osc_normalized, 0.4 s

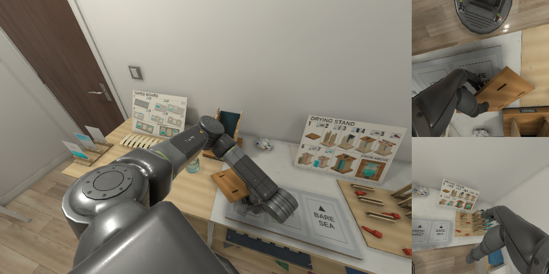R 462 -228 629, 0 0 -100, 100 0 0, 96, tips 15 -12 123, 21 106 124, 4 106 125, -13 107 122, -28 104 102. L 383 136 92, 53 72 -44, 18 41 89, 36, tips 15 -21 124, 24 -72 126, 6 -72 126, -10 -40 66, -21 -39 60. Base. Head 46 42. Camera 51 59 671, 52 53 -67, 72 -70 0

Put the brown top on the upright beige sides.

[0.000, 0.000, 0.000, 0.000, 0.000, 0.000, -1.00, 0.000, 0.000, 0.000, 0.000, 0.000, 0.000, 0.000, 0.000, 0.000, 0.000, 0.000, 0.000, 0.000, 0.000, 0.000, 0.000, 0.000, 0.000, 0.000, 0.000, 0.000, 0.60, 0.000, -0.047, 0.001, 0.000, 0.064, 0.001, 0.000, 0.054, 0.000, 0.000, 0.000, 0.000, 0.000, 0.000, 0.000, 0.000, 0.000, 0.000, 0.000, 0.000]
